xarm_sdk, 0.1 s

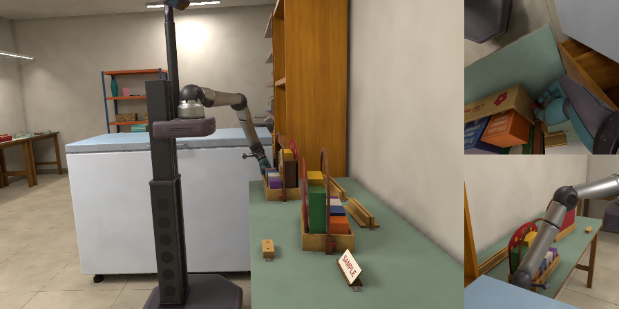R 439 348 37, 52 -80 -30, -1 34 -94, 4, tips 15 34 124, 15 63 126, 7 43 69, -10 41 61, -21 40 56. Base. Camera 387 -1607 523, -9 98 -17, 100 8 -5
arm.set_servo_cartesian([439.2, 347.8, 37.0, -107.7, 9.8, -150.1])
arm.set_gripper_position(35)
arm.move_thumb(14.7, 34.2, 123.8)
arm.move_index(15.4, 62.9, 125.8)
arm.move_middle(6.7, 43.4, 69.0)
arm.move_ring(-9.7, 40.9, 61.3)
arm.move_little(-21.2, 39.7, 55.6)
base.move(0.0, 0.0, 0.0)

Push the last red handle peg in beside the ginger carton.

arm.set_servo_cartesian([429.0, 348.2, 34.9, -107.7, 9.8, -150.1])
arm.set_gripper_position(0)
arm.move_thumb(14.8, 36.7, 124.5)
arm.move_index(15.4, 56.9, 125.8)
arm.move_middle(5.9, 43.8, 74.2)
arm.move_ring(-9.7, 40.4, 65.6)
arm.move_little(-20.8, 39.1, 60.0)
base.move(0.0, 0.1, 0.0)
